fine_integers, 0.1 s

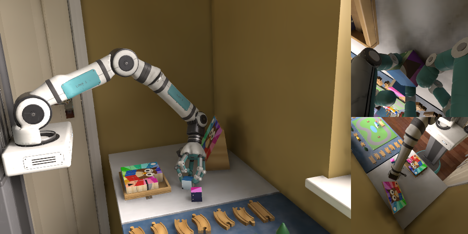R 599 -27 32, -33 -50 -80, 83 -55 0, 36, tips 0 -32 147, 26 -8 108, 14 19 147, -12 19 147, -25 -8 108. Base. Camera 258 -1185 631, 24 93 -27, 96 -26 -6
59937,-2707,3160,24009,12870,-7952,3613,0,-3159,14693,2588,-819,10834,1435,1907,14665,-1175,1948,14724,-2541,-823,10831,0,0,0

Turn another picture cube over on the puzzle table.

59924,-2796,4603,24011,12875,-7953,2163,0,-1944,14200,2596,-819,10826,1159,836,14209,-981,1033,14321,-2550,-823,10823,-8,-20,1
